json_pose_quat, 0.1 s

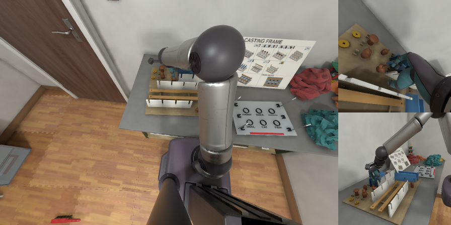R 574 207 112, -1 -22 -98, 100 -5 0, 41, tips 15 19 125, 24 75 125, 6 75 125, -10 40 66, -21 40 59. Base. Camera 4 164 671, 44 6 -90, 14 -99 0
{"arm": {"position": [0.574, 0.207, 0.112], "rotation": [0.077, 0.720, 0.685, -0.079], "gripper": 0.041, "thumb": [0.015, 0.019, 0.125], "index": [0.024, 0.075, 0.125], "middle": [0.006, 0.075, 0.125], "ring": [-0.010, 0.040, 0.066], "little": [-0.021, 0.040, 0.059]}, "base": [0.000, 0.000, 0.000]}

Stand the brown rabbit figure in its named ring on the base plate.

{"arm": {"position": [0.597, 0.215, 0.099], "rotation": [0.103, 0.749, 0.645, -0.115], "little": [-0.022, 0.040, 0.059]}, "base": [0.000, 0.000, 0.001]}
